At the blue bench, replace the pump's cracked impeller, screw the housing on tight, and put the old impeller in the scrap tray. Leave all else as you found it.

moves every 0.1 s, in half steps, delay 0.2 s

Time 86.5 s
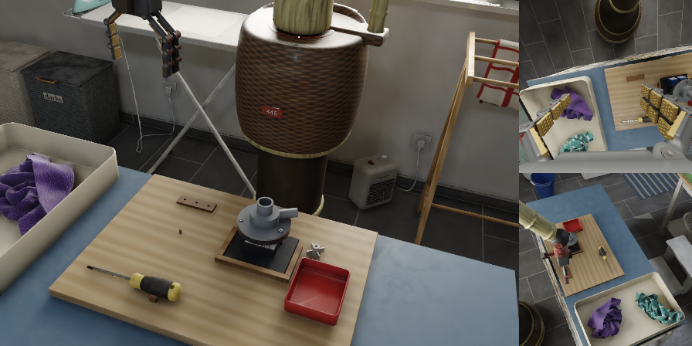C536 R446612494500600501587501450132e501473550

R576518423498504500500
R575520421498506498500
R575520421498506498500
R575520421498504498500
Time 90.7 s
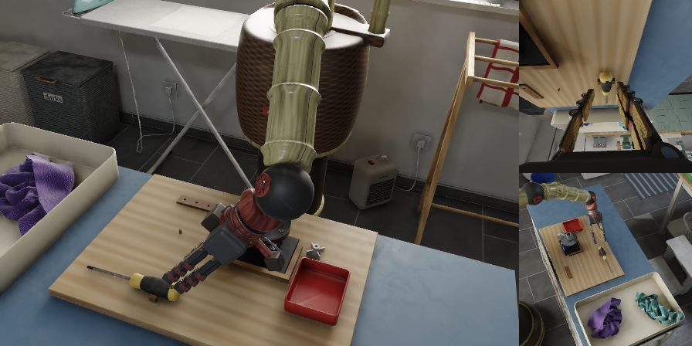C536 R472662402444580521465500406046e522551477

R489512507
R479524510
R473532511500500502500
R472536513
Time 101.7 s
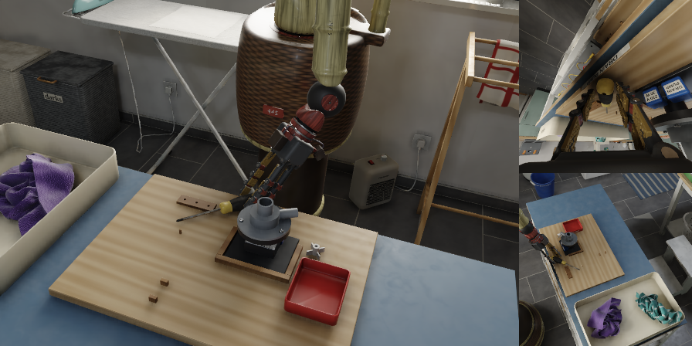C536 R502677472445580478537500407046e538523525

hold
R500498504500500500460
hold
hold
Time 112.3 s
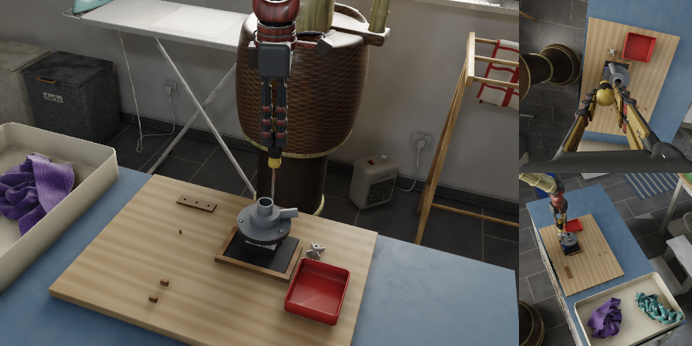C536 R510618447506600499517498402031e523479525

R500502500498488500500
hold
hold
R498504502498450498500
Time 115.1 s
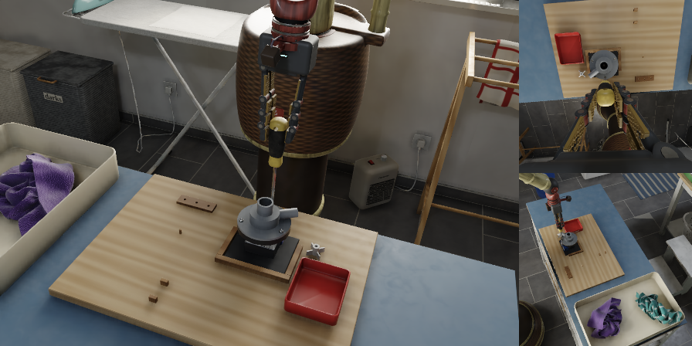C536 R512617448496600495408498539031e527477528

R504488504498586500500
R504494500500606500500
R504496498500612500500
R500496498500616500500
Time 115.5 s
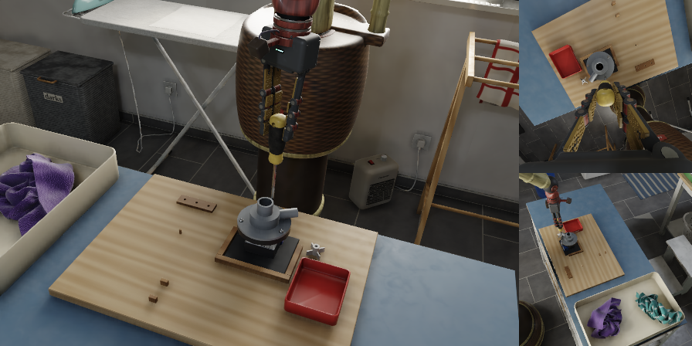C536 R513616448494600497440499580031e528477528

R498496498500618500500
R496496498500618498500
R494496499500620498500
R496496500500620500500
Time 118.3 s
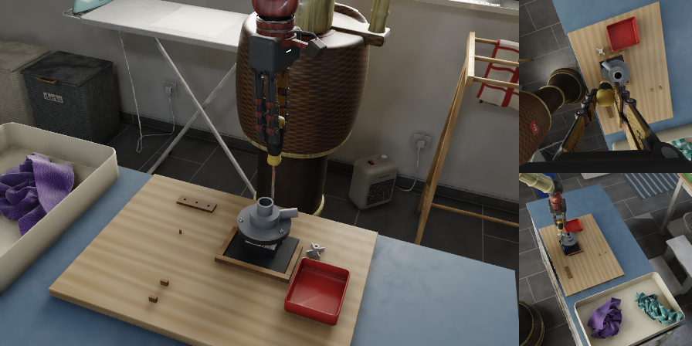C536 R510618448505600495444499417031e523477527

R496504500498388500500
R498504498498382502500
R500504496498378502500
R502504496498378502500
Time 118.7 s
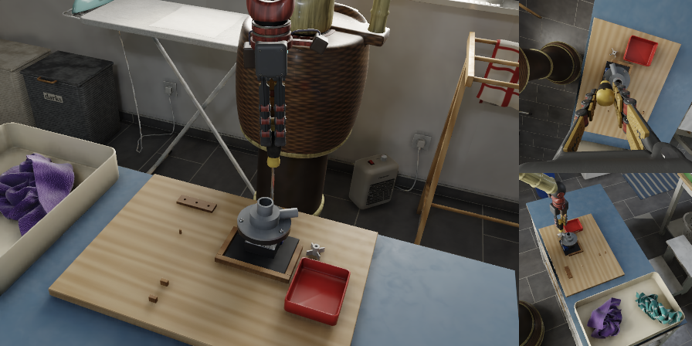C536 R510618447508600500516499401031e522479524

R502504496498380500500
R504504498498378500500
R506504503496378500500
R508504503496380500500
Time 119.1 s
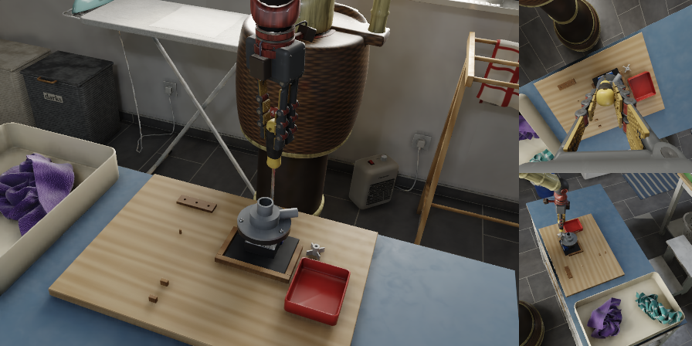C536 R511617446505600506587499451031e523481521

R506504501498380498500
R506504505498378498500
R505506507498378498500
R505506509498378498500
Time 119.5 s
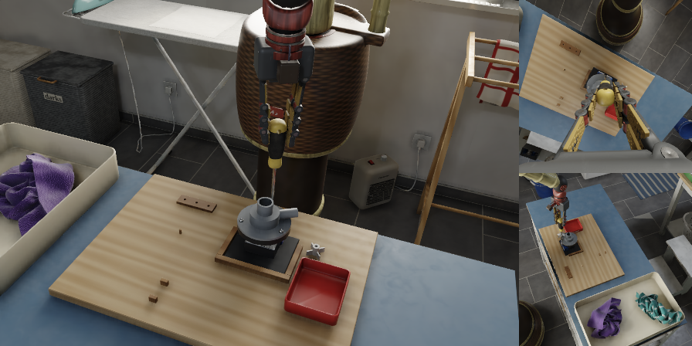C536 R512617446498600507588498548031e525481521

R505506511498378498500
R503506510498380498500
R505506511500380500500
R503506510500380500500
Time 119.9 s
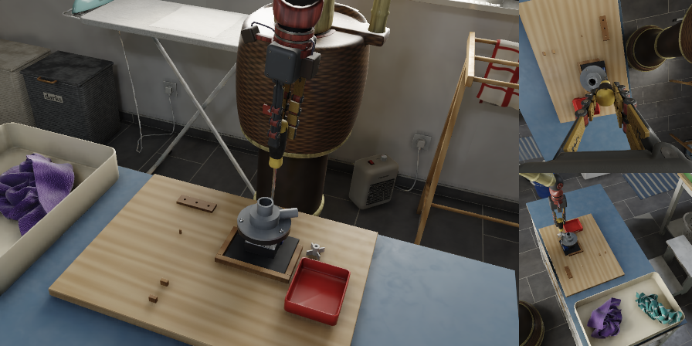C536 R513617447494600503528499596031e527480523

R499506510500380498500
R497506512500382498500
R497506514498386500500
R495506512498390500500
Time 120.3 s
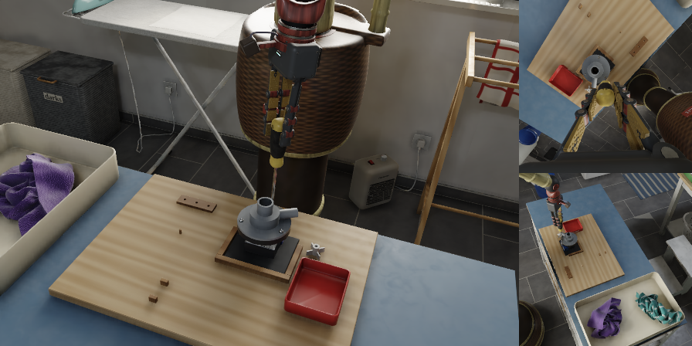C536 R513617448494600498444498583031e528478526

R495506508500418500500
R496506504500462500500
hold
R499506506
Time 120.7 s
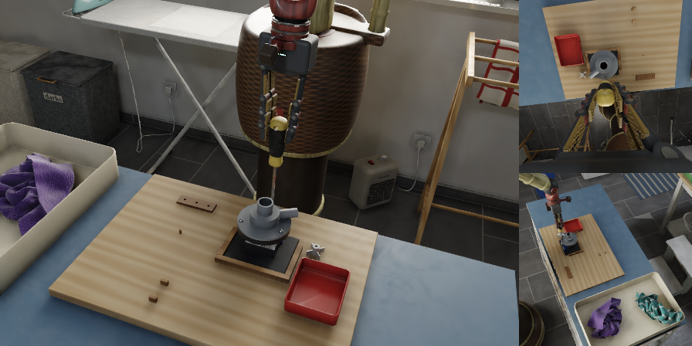C536 R512617449497600495408499539031e527477528

hold
R499498506
R500486504
R498482500500528498500
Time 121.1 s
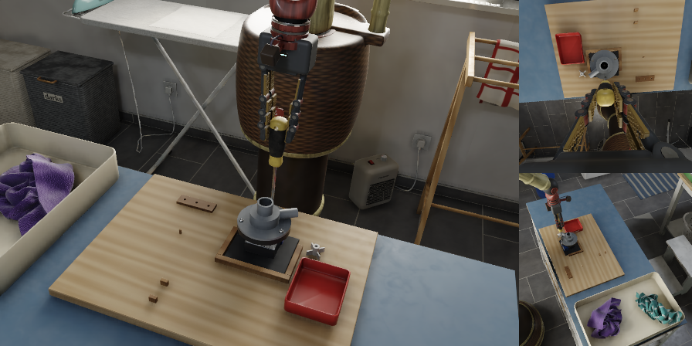C536 R512617449496600494408499539031e527477529

R500486500500572498500
R502494502500600500500
R502496500500610500500
R502496500500614500500
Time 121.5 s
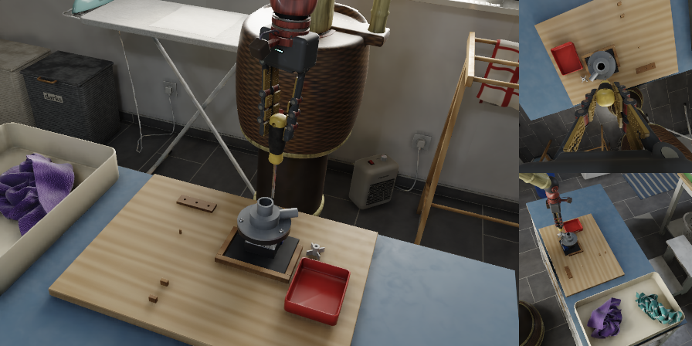C536 R513616448495600497434499575031e527476529

R498496498500616500500
R498496498500618500500
R498496498500620500500
R496496500500620500500
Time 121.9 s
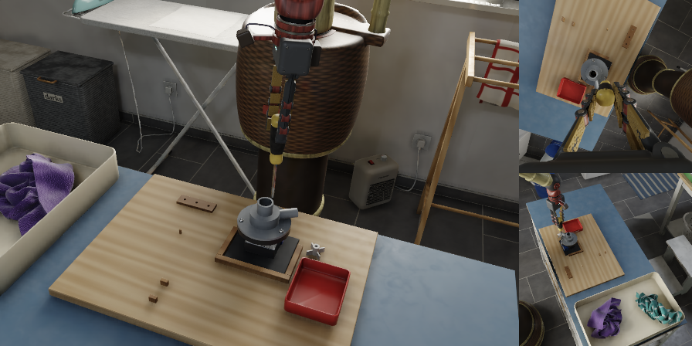C536 R513615447494600502525499597031e527478526

R496496502500618500500
R494496499500618500500
R494496501500620500500
R494496501500620500500
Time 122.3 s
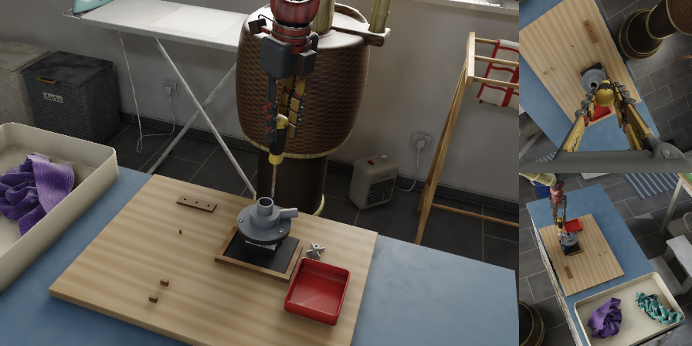C536 R512615446498600506586499551031e526480523

R496496504500620500500
R495496506500620500500
R493496505500620500500
R495496508500620500500
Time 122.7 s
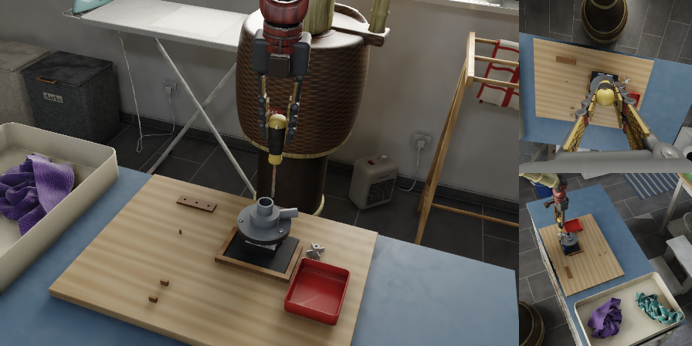C536 R511616446503600506593499464031e524480523

R495496508500618500500
R497496508500618500500
R499496510500620500500
R499496510500620500500
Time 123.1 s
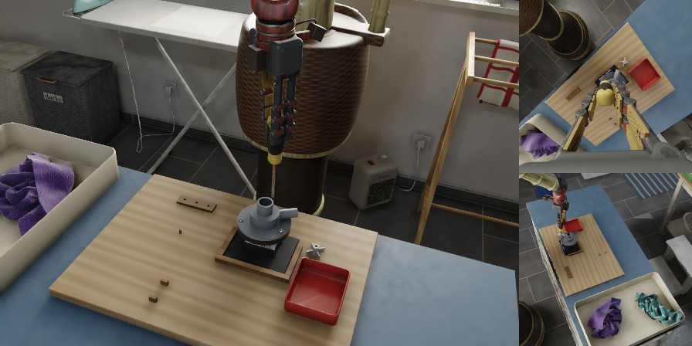C536 R510615447506600501519499402031e523479526

R499496510500620500500
R499496506500600500500
R502496504500554500500
R502496504500516500500
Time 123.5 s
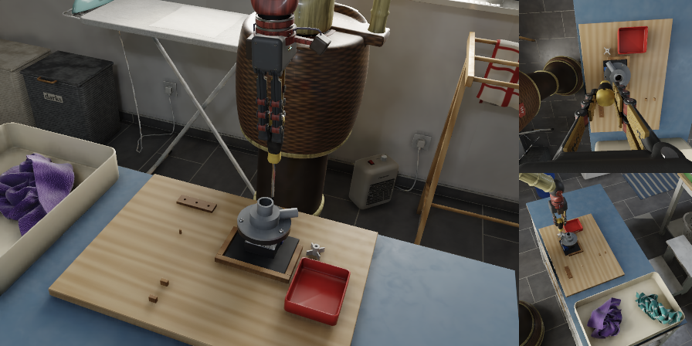C536 R510615448505600496449499414031e523477529

hold
hold
R498496504
hold
R496496504
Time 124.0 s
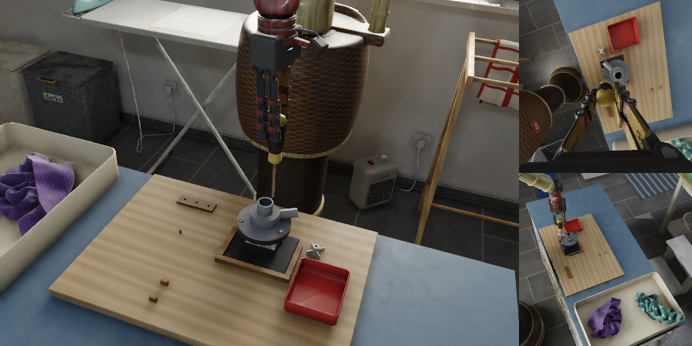C536 R511615448505600496443499418031e524477529

R496496504500502500500
hold
hold
R502500502
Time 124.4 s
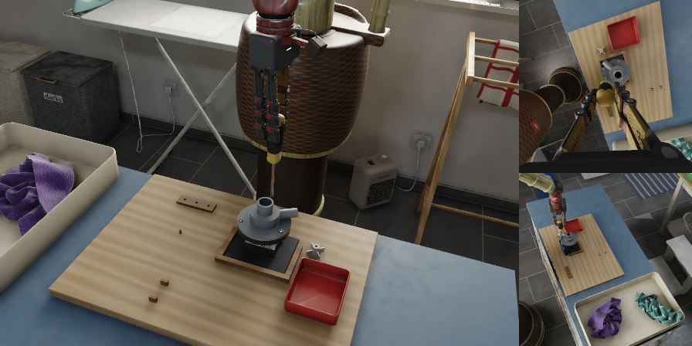C536 R510615448505600496442500419031e523477529

R502502502
R500508502
R500512504498492500500
R498510504498452500500
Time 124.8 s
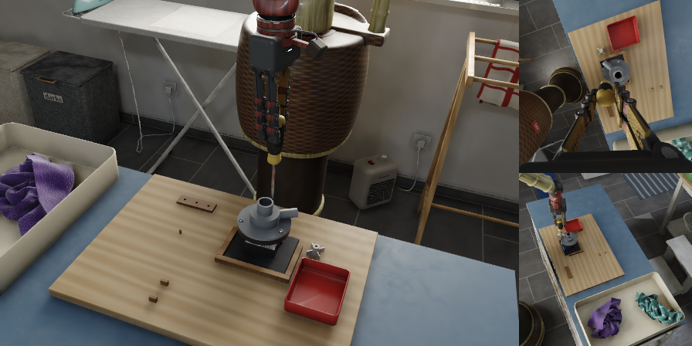C536 R510616448505600496442499419031e523478528

R496506500500410500500
R492506499500388500500
R492504497500382500500
R498504496500380502500
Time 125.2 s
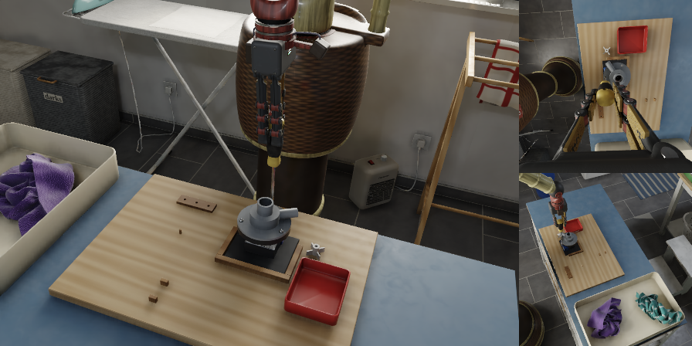C536 R510617448507600498483499401031e522479526

R500504498498378502500
R504504498498378502500
R504504500498380502500
R506506501498380502500
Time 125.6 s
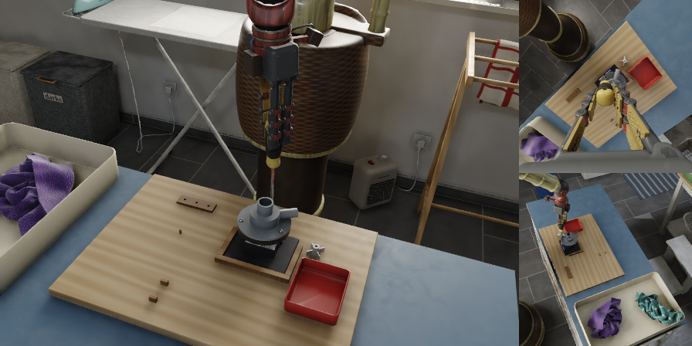C536 R510617446507600504566499425031e522482522

R506506503498378500500
R506506505498378500500
R505506507498380500500
R505506509498380500500
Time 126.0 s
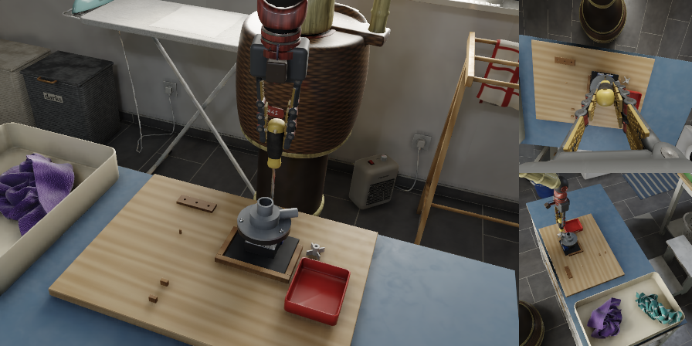C536 R511617445501600507600499506031e525482521

R507506511498378502500
R507506513498378502500
R503506510500380500500
R501506512500380500500
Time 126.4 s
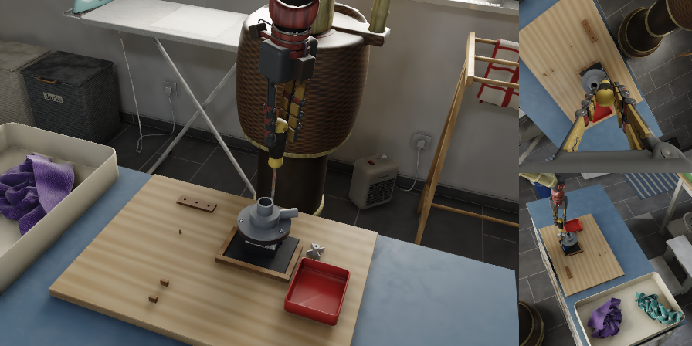C536 R513617447495600503548500587031e527480524

R499506512500380500500
R497506512500380500500
R495506512500384500500
R493506513498386500500
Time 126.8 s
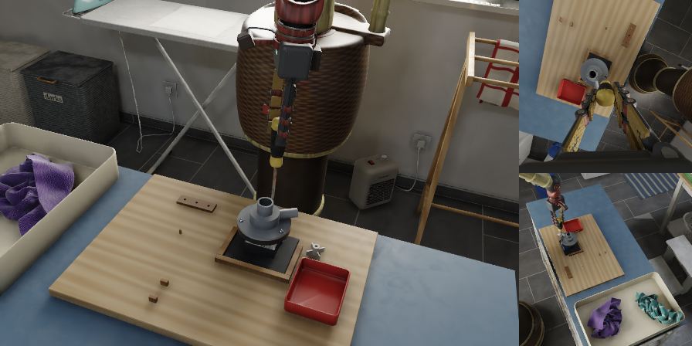C536 R513617448494600499473500596031e527479527

R495506512498390502500
R495506506500418502500
R498506502502462502500
hold
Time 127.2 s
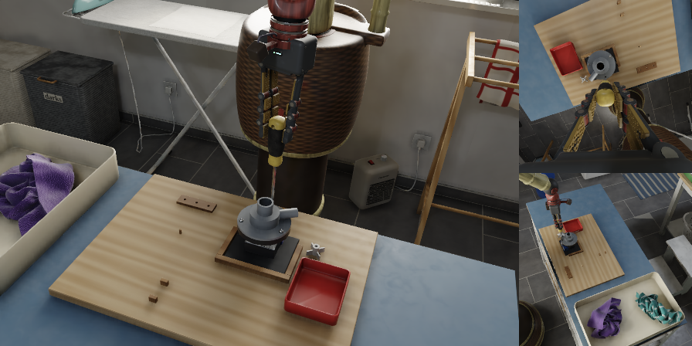C536 R512617449497600494411500546031e526477529

hold
R497504506
R497494506
R496484504500508500500
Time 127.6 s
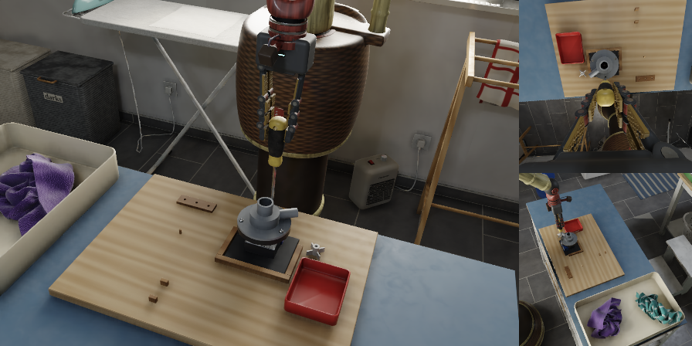C536 R512617449498600495408500538031e526477529

R500482502500544500500
R502488502500586500500
R504494502500606500500
R502496500500612500500
